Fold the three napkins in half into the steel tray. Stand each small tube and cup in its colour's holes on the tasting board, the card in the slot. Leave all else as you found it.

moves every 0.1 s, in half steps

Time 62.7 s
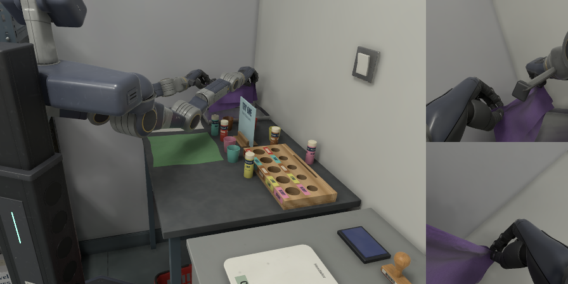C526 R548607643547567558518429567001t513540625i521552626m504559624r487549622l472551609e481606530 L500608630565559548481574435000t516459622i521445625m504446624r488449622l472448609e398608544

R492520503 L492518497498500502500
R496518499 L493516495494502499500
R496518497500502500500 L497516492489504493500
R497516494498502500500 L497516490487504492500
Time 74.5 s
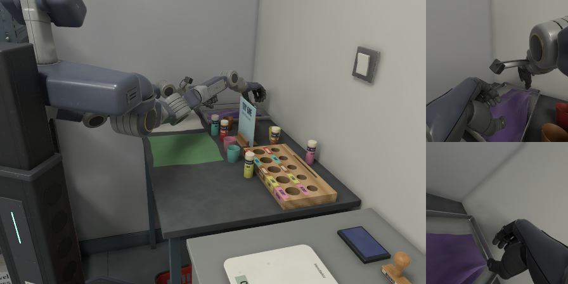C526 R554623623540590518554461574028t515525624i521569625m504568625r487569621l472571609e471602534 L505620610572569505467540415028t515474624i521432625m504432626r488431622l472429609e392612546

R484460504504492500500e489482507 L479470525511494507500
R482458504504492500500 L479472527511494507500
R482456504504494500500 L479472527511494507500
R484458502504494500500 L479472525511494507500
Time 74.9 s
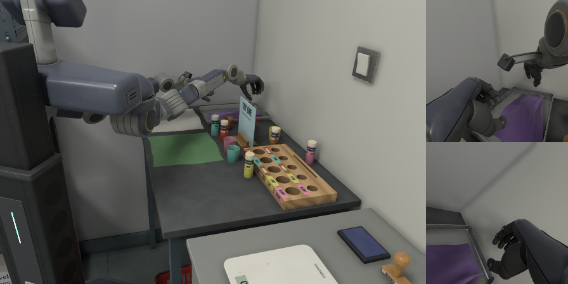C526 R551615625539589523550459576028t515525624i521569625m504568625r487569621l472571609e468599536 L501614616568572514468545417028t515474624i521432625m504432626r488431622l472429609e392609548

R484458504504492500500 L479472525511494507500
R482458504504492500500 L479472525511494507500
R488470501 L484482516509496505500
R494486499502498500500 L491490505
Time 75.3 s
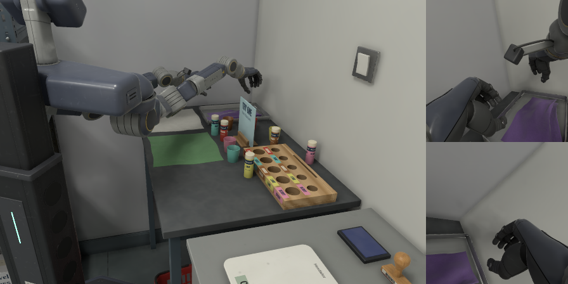C526 R549608626538589526547457577028t515525624i521569625m504568625r487569621l472571609e467596537 L498610621564574521469550419028t515474624i521432625m504432626r488431622l472429609e391606550

hold
hold
hold
Le509502493
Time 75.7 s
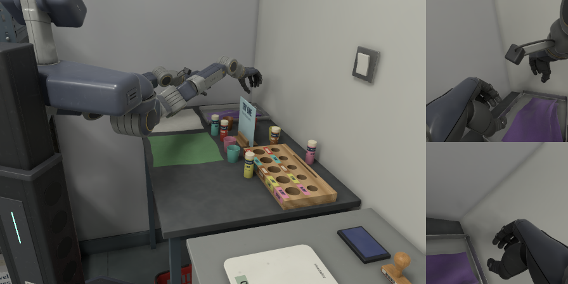C526 R549608626538589527546457577028t515525624i521569625m504568625r487569621l472571609e467596537 L498610621564574521469550419028t515474624i521432625m504432626r488431622l472429609e391606550

Le517506488
Le518508484
L498500498e518506484
Le518504484
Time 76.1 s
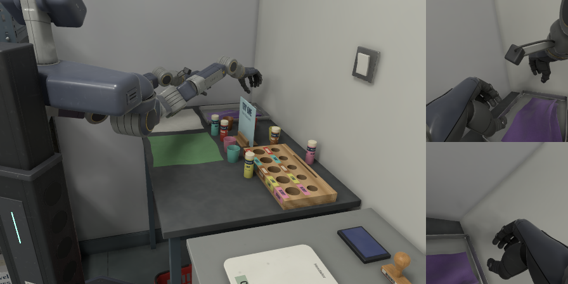C526 R549608626538589527546457577028t515525624i521569625m504568625r487569621l472571609e467596537 L498610621564574521469550419028t515474624i521432625m504432626r488431622l472429609e394608547

hold
hold
hold
R483500496498494502500t500494500i500506500m500506500r500506500l500506500 L471500493503488496500t500508500i500493500m500493500r500493500l500492500
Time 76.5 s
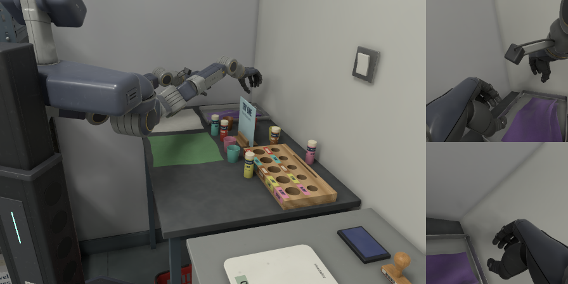C526 R548608626538589527546457578029t515525624i521569625m504569625r487569621l472571609e467596537 L498610621564574522470550419028t515475624i521431625m504431626r488431622l472429609e395608546

R471504495495488507500 L446504488505476491500t500516500i500484500m500484500r500484500l500484500
R465506496495488509500 L434508488505472489500t500522500i500478500m500478500r500483501l500482499
R466504498495488509500 L434504490505472489500r500484500l501488499
R468506498495486509500 L437506492505472491500
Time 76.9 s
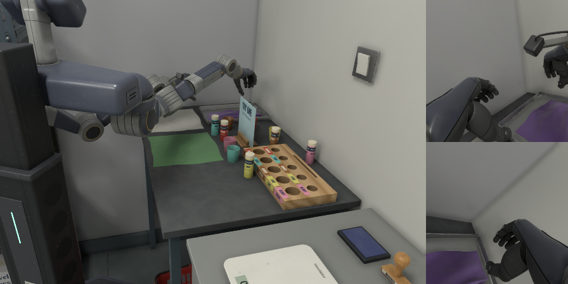C526 R541610626530592526541463583040t515519624i521574625m504574625r487575621l472577609e465596538 L484611620563568538491555417073t515497624i521409625m504409626r487410622l472409608e389624541

R467506496495486509500 L438506489505472491500l500497499
R467506496495488509500 L438506489505474489500
R466504498495488509500 L438506489505474489500
R466504498495486509500 L438508489505472491500
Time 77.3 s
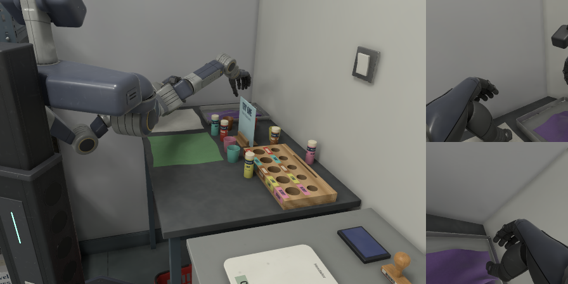C526 R534611626521594526534469588040t515519624i521574625m504574625r487575621l472577609e463595538 L471612618559561552512558419075t515498624i521408625m504408626r487408622l472407608e385634534

R468506498495486509500 L440508489505472491500
R469506498495488509500e496486502 L440506489505472489500
R468506498495488509500 L440506491507472489500
R465506496495488509500 L439506491507472491500
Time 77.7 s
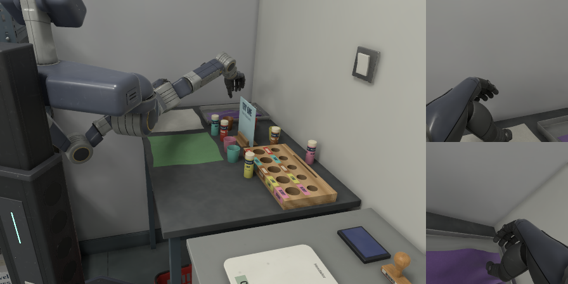C526 R527613625512596524528474593040t515519624i521574625m504574625r487575621l472577609e462593538 L457614617551555567533559426075t515498624i521408625m504408626r487408622l472407608e381640528

R466506498495488507500 L440506491505472491500
R468506498495486507500 L440506489505472489500
R468506498493486509500 L444508491503474492500
R473508495493488507500 L461508491492488503500
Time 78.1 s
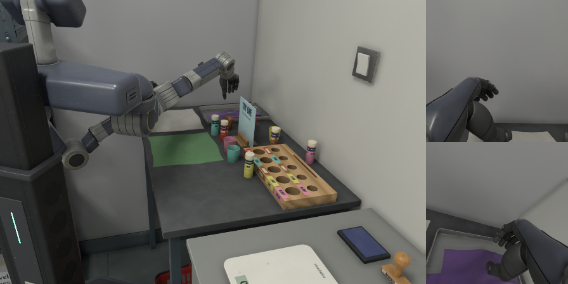C526 R520615625504598520519480596040t515519624i521574625m504574625r487575621l472577609e462592539 L445616616540551576549558435075t515498624i521408625m504408626r487408622l472407608e378644524

R477510495495486505500 L481506490481502512500
R477514495494486503500 L489508489478508517500
R477512495494488503500 L490508487476510519500
R477512495494488503500 L488506487476510519500
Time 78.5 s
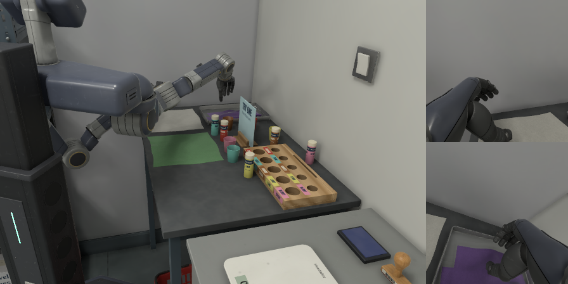C526 R515618624500599516510484598040t515519624i521574625m504574625r487575621l472577609e462592539 L443618613537568564537552423075t515498624i521408625m504408626r487408622l472407608e379644524

R477512495494486503500 L489506489478508517500
R479512496494486503500 L491508489478508517500
R479512494494486503500 L491508489476510519500
R477512495494488503500 L491508489476510519500
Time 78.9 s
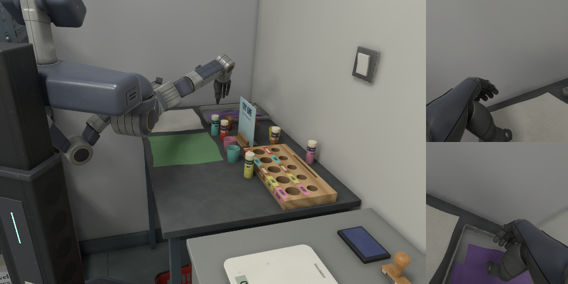C526 R511621623497599511500489599040t515519624i521574625m504574625r487575621l472577609e463592538 L440621610530582548525542413075t515498624i521408625m504408626r487408622l472407608e381641526

R477512495494488503500 L491508489476510517500
R477512495494486503500 L490508487476510517500
R477512495494486503500 L491508489476508517500
R477512495493486505500 L491510489476508517500
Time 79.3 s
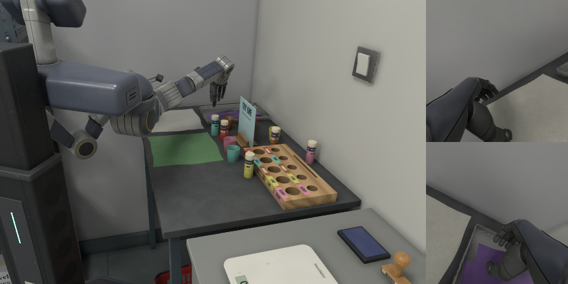C526 R506625623494600506490494599040t515519624i521574625m504574625r487575621l472577609e464592538 L438624607521593530515527405075t515498624i521408625m504408626r487408622l472407608e385637530

R477512497493486505500 L491510489478510519500
R477510495494488503500 L491510489478510519500
R477512495496488502500 L493508489478508517500
R483518496 L493510491483504510500
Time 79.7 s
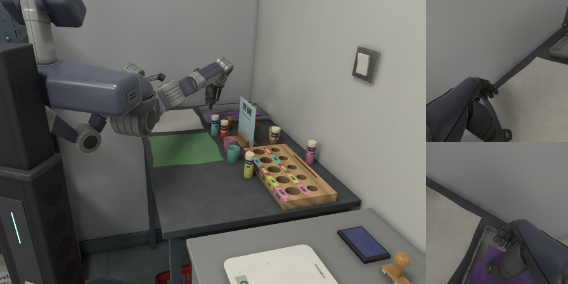C526 R502628622491600501481497598040t515519624i521574625m504574625r487575621l472577609e467591538 L437626605510599513505513401075t515498624i521408625m504408626r487408622l472407608e388632534

R491524495498498500500 L493510495489502505500
R494526497 L496510497491502505500
R494526497 L495508495491500505500
R494526497 L493510495493500505500
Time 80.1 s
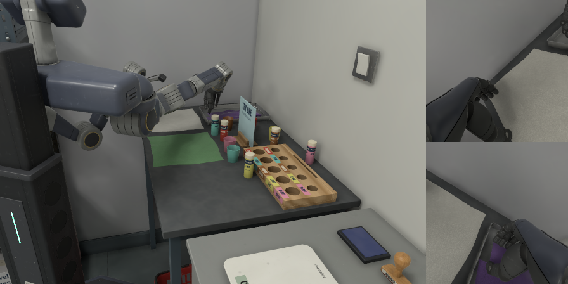C526 R501634622491600500481498598040t515519624i521574625m504574625r487575621l472577609e466594538 L436629603506600506504505400075t515498624i521408625m504408626r487408622l472407608e388630535

R494524497 L495508495492500503500
R496514497 L496506497
hold
hold
hold
